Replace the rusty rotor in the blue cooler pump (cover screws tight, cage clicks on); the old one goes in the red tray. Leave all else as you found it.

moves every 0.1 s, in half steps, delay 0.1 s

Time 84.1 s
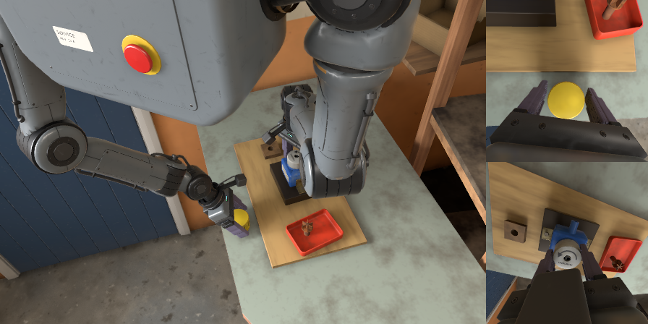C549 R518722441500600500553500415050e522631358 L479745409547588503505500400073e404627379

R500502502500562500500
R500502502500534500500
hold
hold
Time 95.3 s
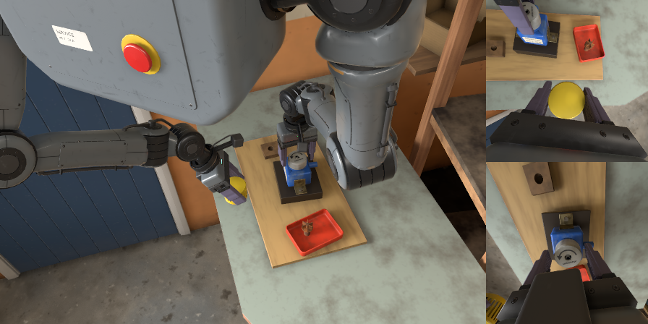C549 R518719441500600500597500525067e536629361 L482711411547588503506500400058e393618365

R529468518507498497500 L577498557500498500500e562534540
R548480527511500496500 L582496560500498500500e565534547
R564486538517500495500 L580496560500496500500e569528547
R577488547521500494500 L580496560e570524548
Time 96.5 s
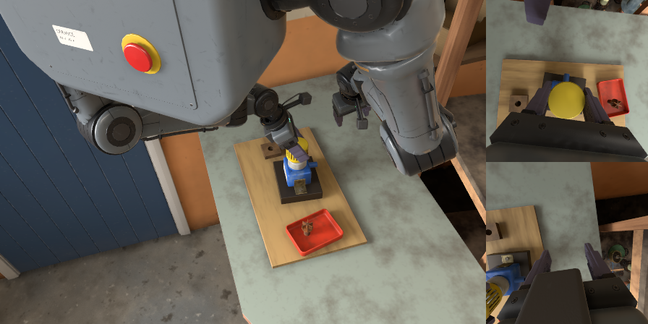C549 R562707468513591539595477522067e559622364 L522712441547588505510500400058e428629391

R522496512507500497500 L500512500
hold
R500500500
hold
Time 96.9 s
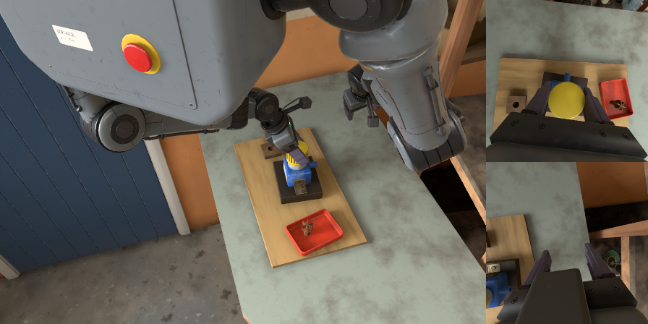C549 R566706471514589543595475521067e560622364 L522714441547588505510500401058e428629391

hold
L498510500
L498522500
L500526500
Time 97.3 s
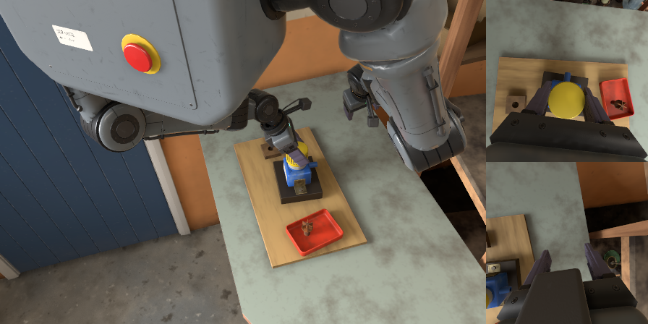C549 R566706471514589543595475521067e560622364 L522717441547588505510500401058e429629392

L500522500
L500518500
L500516500
L500514502e497502514
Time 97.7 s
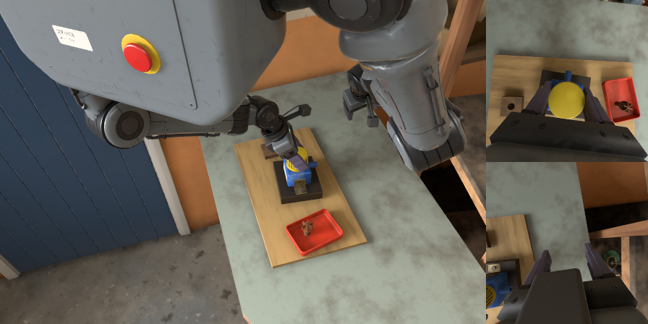C549 R566706471514589543595475521067e560622364 L522721441547588505510500401058e430629394

L500514502e494504519
hold
hold
hold
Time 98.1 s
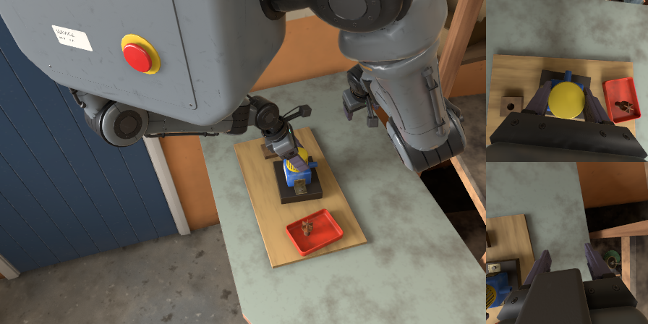C549 R566706471514589543595475521067e560622364 L522721441547588505510500400058e429629395

L500506502
L500498502
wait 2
L500496502500498500521
hold
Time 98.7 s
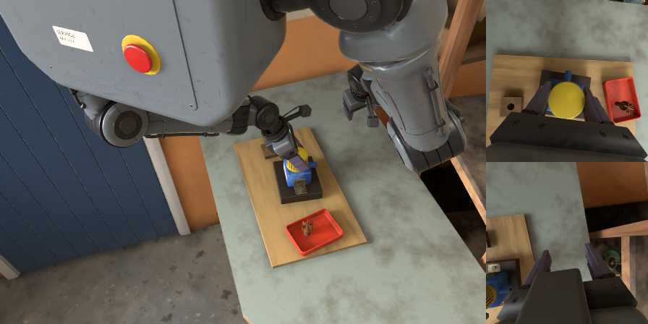C549 R566706471514589543595475521067e560622364 L522721441547588505510500401058e429629395

L500496502500500500500
hold
L498502498
hold
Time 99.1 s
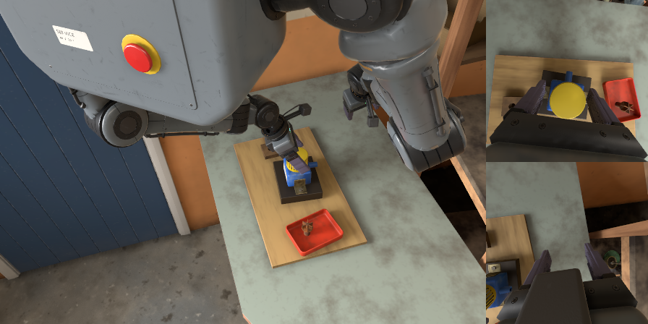C549 R566706471514589543595475521067e560622364 L522720442547588505510500401079e429629395

L500498498
L500482498
L498464500
L494444501
